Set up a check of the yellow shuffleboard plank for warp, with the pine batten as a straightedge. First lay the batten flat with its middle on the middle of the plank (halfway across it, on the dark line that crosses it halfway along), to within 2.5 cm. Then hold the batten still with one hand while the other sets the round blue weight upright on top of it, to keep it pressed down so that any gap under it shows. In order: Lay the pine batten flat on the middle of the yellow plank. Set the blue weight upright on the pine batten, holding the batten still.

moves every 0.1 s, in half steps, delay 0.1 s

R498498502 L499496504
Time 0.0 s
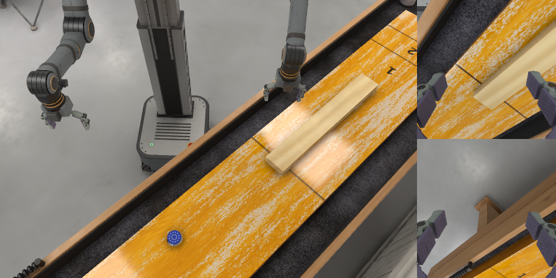C559 R384743413500600500600500496106e387706492 L569757452500600500600500496106e570658522

R507492497499506496500 L511494504502506498500
R518484491500514488500 L532490504505516497500
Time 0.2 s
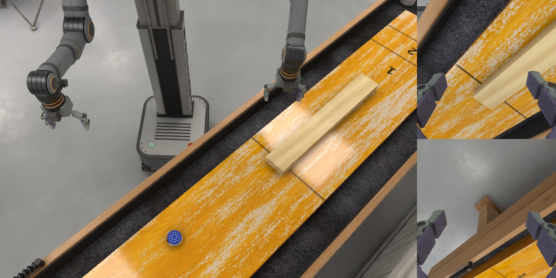C559 R384743413500600500600500495106e387706492 L569757452500600500600500495106e570658522

R531474486500522482500 L556488507507526497500
R540468482501528476500 L572484508509532496500
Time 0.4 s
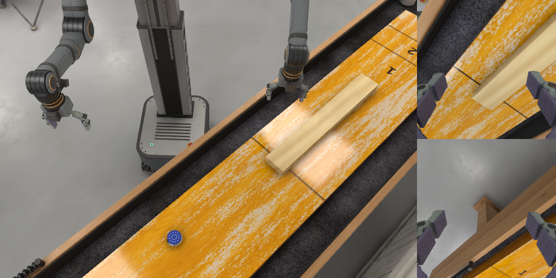C559 R386742412504600500599496490106e387706491 L572756452501600502599499489106e570659522

R545462478501532474500 L580482508509536496500
R547460477504534472500 L582480508509536494500
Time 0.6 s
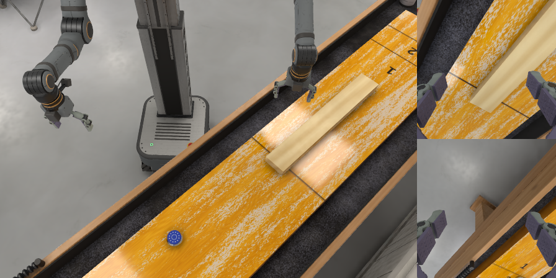C559 R390739410512599499597488481106e387705489 L579755452502600505598499479106e569660522

R546456476504534470500 L584480509509536494500
R545454478504532470500 L584480511509538494500
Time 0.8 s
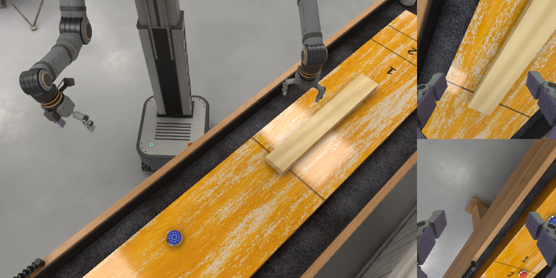C559 R395735407520598499593481470106e387703487 L587754453504600507595499467106e569662521

R545452480506532471500 L583480513509538496500
R545450480508532471500 L583478513509538494500
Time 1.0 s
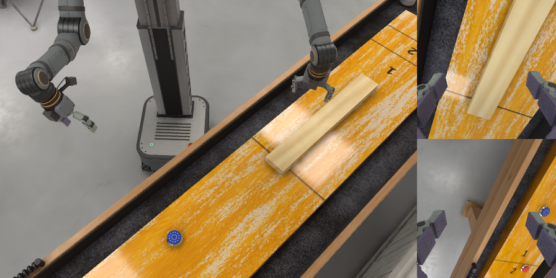C559 R399731405529596498587473460106e386701485 L595752453506599510590499456106e568664520

R545450480510530469500 L583478513509538494500
R543446480510530469500 L582478510507538493500
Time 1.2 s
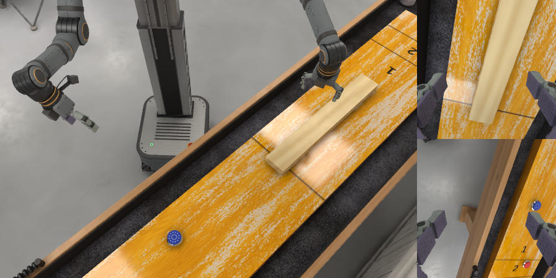C559 R404726403537593497580466450106e386700483 L603750454509599512584499445106e567667519

R540444482512530470500 L575480511507536493500
R540442484512530470500 L567480511505532493500
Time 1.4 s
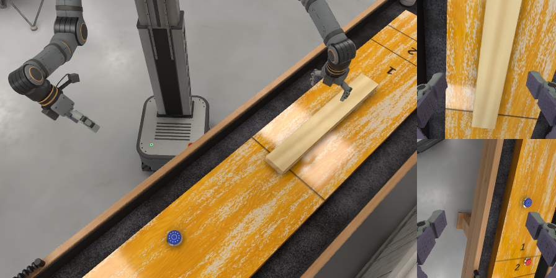C559 R408721401546589496571461442106e385698481 L611749455511599513576500435106e566669516

R537440487515528468500 L547484509505522495500
R537436487516526469500 L525490507503512496500
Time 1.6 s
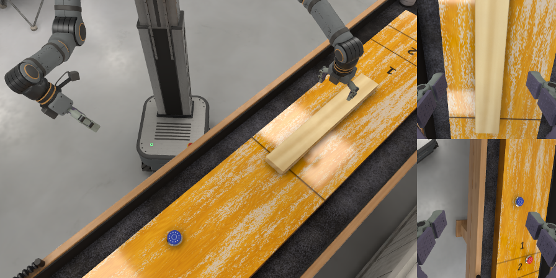C559 R412716399553584495561457433106e385697479 L617747456514598514570500428106e565670514

R535434489518524469500
R535430489520524469500
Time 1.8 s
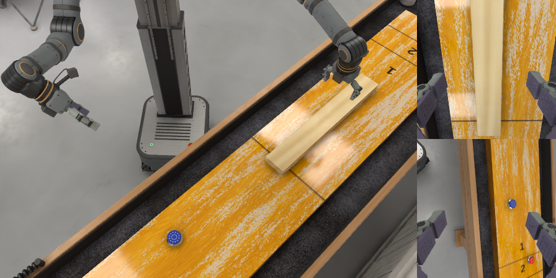C559 R415710398561579495551456426106e384695477 L619747456514598514567501426106e565670513

R532428492522522470500
R530426494524522470500
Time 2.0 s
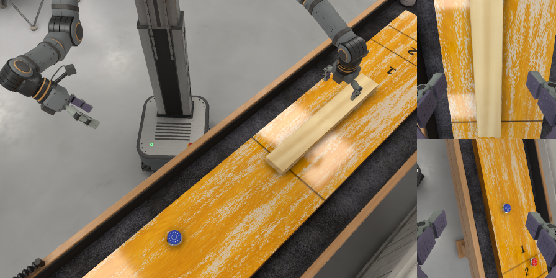C559 R419704397568573495541457420106e384693475 L619747456515598514567501426106e565671513

R529424496524520470500
R527422495526518471500
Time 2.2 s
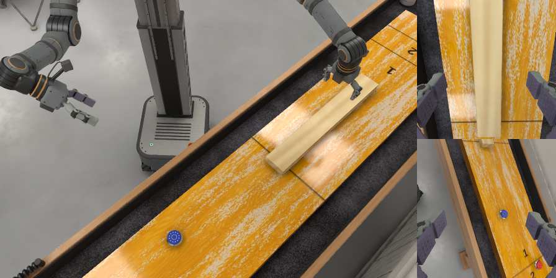C559 R422697396574567496531460414106e384691474 L619747456515598514567500426106e565671513

R527420495527516469500
R525418497527516469500
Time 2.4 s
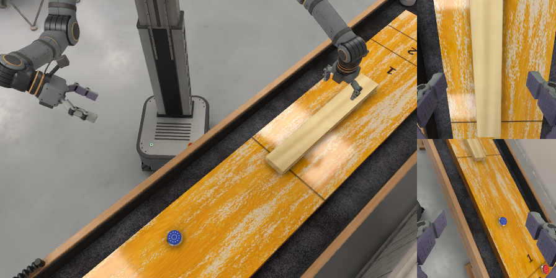C559 R425690395580560497523465409106e383690472 L619747456515598514567500426106e565671513

R523418496528516471500
R523418498528514471500
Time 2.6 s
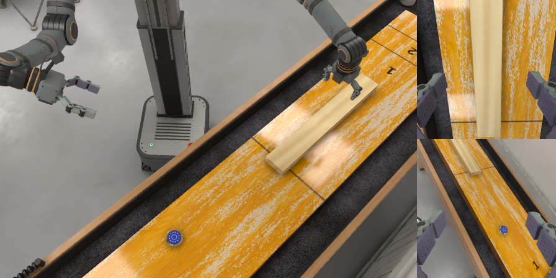C559 R427683394585552498515472405106e383688470 L619747456515598514567500426106e565671513

R521416498530512471500
R520418500530512471500
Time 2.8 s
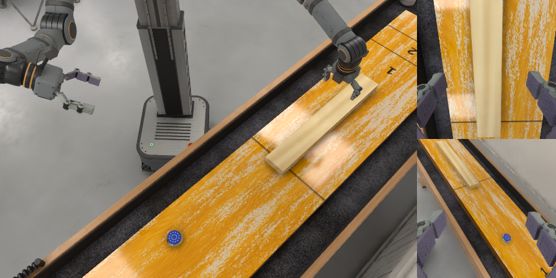C559 R430675394589545498508480402106e383686469 L619747456515598514567500426106e565671513

R516422499528510473500
R514430501526508475500
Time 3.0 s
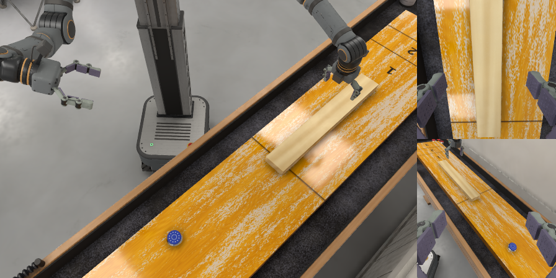C559 R432668394593537499503489401106e383684467 L619747456515598514567500426106e565670513

R508448502518504481500
R504472503510502490500
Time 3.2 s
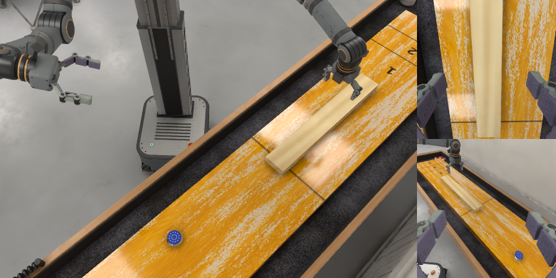C559 R433661393595530499500497400106e383682466 L619747456515598514567500426106e565670513

hold
hold
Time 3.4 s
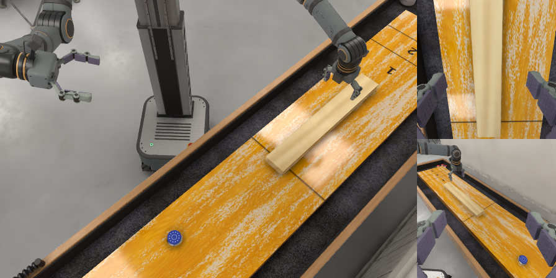C559 R434660393596528500500500400106e383681466 L619747456515598514567500426106e565670513

hold
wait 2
R495498505 L495494505
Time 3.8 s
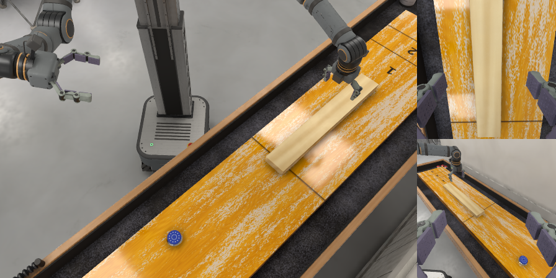C559 R434660393596528500500500400106e383681466 L619747456515598514567500426106e565670513

L493492507
hold
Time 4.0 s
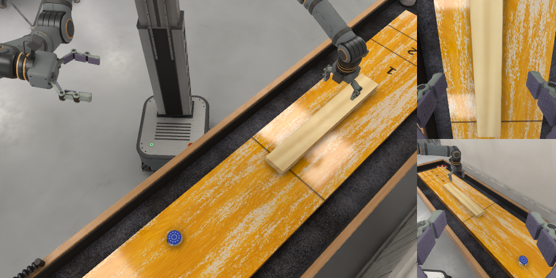C559 R433660393596528500500500400106e383681466 L619747456515598514567500426106e565670513

R497498505 L495494507
L497496505
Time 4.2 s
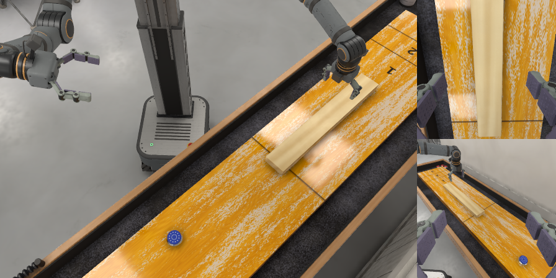C559 R433660394596528500500500400106e383682466 L619747456515598514567500426106e566669514

R497498504
hold
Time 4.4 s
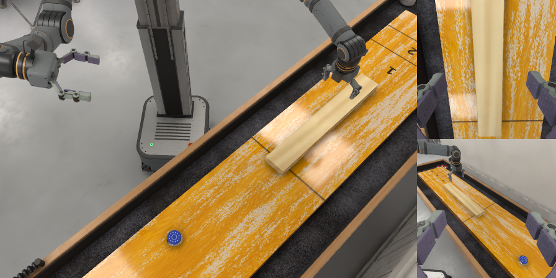C559 R433660394596528500500500400106e383682466 L619746456515598514567500426106e566669514

hold
R497504504e502504498 L497502504e498510498
R497516504e502516498 L497514504e498522498
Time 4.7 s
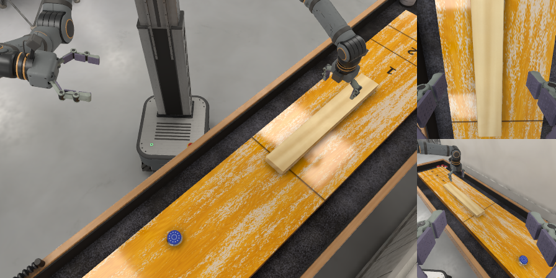C559 R433660394596528500500500400106e383682466 L619747456515598514567500426106e566669514

R497532504e502532498 L497530504e498538498
R497544504e502544498 L497544504e497552495
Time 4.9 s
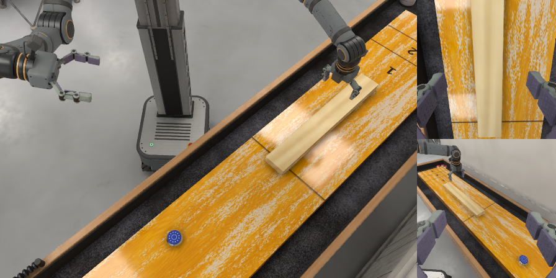C559 R433661394596528500500500400106e383683466 L619748456515598514567500426106e566670514

R498556502e502552500 L497556504e495562495
R498562502e502556502 L497562504e493566493
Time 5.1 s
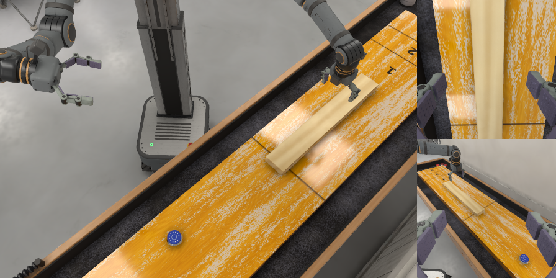C559 R433665394596528500500500400106e383687466 L619752456515598514567500426106e566675514

R497558504e502554500 L495556503e495562495
R497554504e502552500 L495552503e495558495
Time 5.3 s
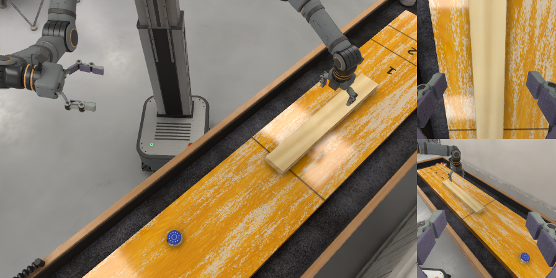C559 R433671394596528500500500400106e383692466 L619758456515598514567500426106e565680514

R497546504e502546498 L497544504e498552498
R497548504e502548498 L497546504e497554495
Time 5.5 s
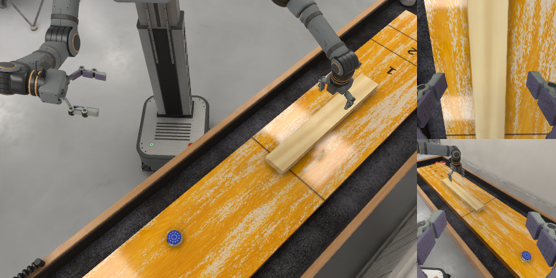C559 R433676394596528500500500400106e383698466 L619763456515598514567500426106e565686513

R497546504e502548498 L497544504e499554496
R497550504e502550498 L497548504e497556495
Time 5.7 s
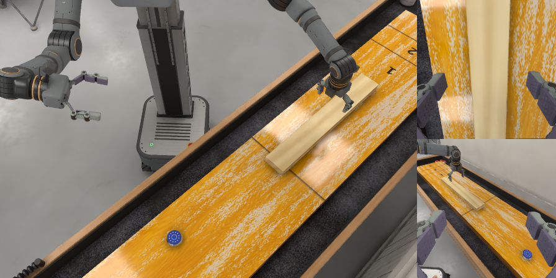C559 R433681394596528500500500400106e383702466 L619768456515598514567500426106e565690513

R498548502e502548498 L498546502e498554498
R498548502e502548498 L497548504e498554498
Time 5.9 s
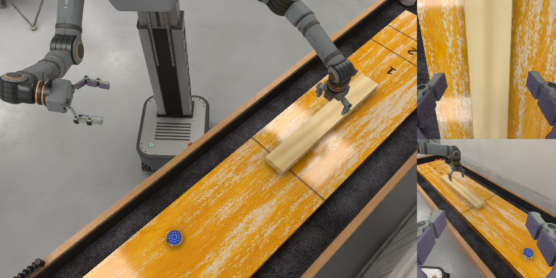C559 R433686394596528500500500400106e383707466 L619773456515598514567500426106e565695513

R497546504e502548498 L497546504e498554498
R497544504e502548498 L497542504e498552498
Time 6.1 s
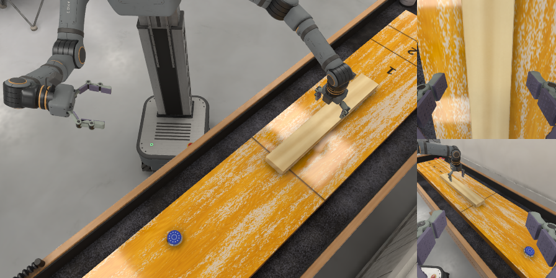C559 R433690394596528500500500400106e383712466 L619777456515598514567500426106e565700513

R497536504e501544496 L497534504e502544500
R497524504e501528496 L497522504e502530500
